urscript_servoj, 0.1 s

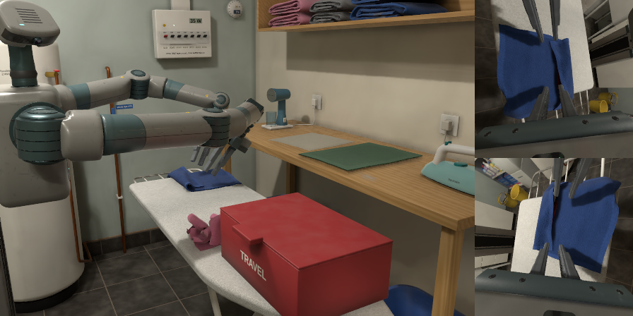R joints 86 -1 -85 46 -63 102 -35, 617 87 940, -54 22 -82, 84 0 -55, 25. L joints 100 30 -117 63 -43 97 -59, 624 233 940, -53 -26 -81, -84 0 55, 25. Torso joints 665. Base. Camera 38 -1261 1369, 44 86 -25, 89 -46 -2
servoj([1.5016, -0.0250, -1.4865, 0.8013, -1.0951, 1.7820, -0.6102]) # right
rq_move(205) # right
servoj([1.7429, 0.5219, -2.0394, 1.1005, -0.7536, 1.6843, -1.0313]) # left
rq_move(205) # left
set_torso([0.665])
set_base([0.000, 0.000, 0.0000])

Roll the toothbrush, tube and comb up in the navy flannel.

servoj([1.5331, 0.0148, -1.4948, 0.8913, -1.1559, 1.6996, -0.6025]) # right
servoj([1.7808, 0.5521, -2.0304, 1.1701, -0.8163, 1.5822, -1.0237]) # left
set_base([0.000, 0.000, -0.0003])
